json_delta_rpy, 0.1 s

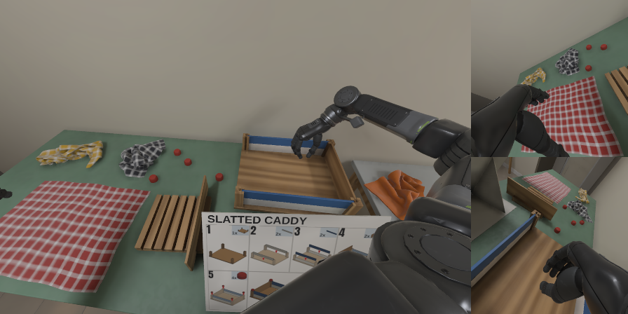R 375 -466 176, -15 3 -99, 45 89 -4, 15, tips 15 32 125, 22 62 125, 4 61 125, -12 63 122, -28 64 109. L 400 337 314, 1 0 -100, -98 17 0, 96, tips 15 12 123, 21 -106 124, 4 -106 125, -13 -107 122, -28 -104 102. Base. Head -25 45. Camera 64 -35 627, 64 -30 -71, -42 -91 0

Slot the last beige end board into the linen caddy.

{"right": {"position": {"x": 7.0, "y": 17.8, "z": 0.9}, "rotation": {"roll": 0.3, "pitch": 0.3, "yaw": 0.0}}, "left": {"position": {"x": 0.4, "y": 0.3, "z": -0.2}}}
